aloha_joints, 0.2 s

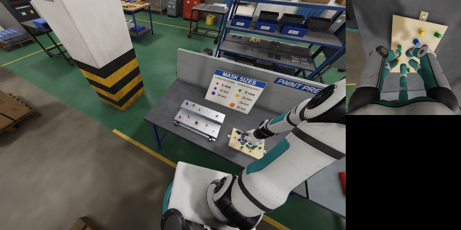R joints 30 26 127 2 19 27, 446 -219 105, 12 -6 -99, 51 -85 11, 27, tips 0 -22 146, 21 -7 146, 12 18 146, -13 17 146, -21 -7 147. Torso joints 789. Base. Camera 13 203 866, 57 14 -81, 24 -97 0
[0.525, 0.453, 2.214, 0.034, 0.338, 0.473, 0.17, 0.000, -0.022, 0.146, 0.021, -0.007, 0.146, 0.012, 0.018, 0.146, -0.013, 0.017, 0.146, -0.021, -0.007, 0.147, 0.789, 0.000, 0.000, 0.000]

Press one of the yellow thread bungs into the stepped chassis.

[0.618, 0.542, 2.087, -0.001, 0.474, 0.463, 0.17, 0.000, -0.022, 0.146, 0.021, -0.007, 0.146, 0.012, 0.018, 0.146, -0.013, 0.017, 0.146, -0.021, -0.007, 0.146, 0.789, 0.000, 0.000, 0.000]
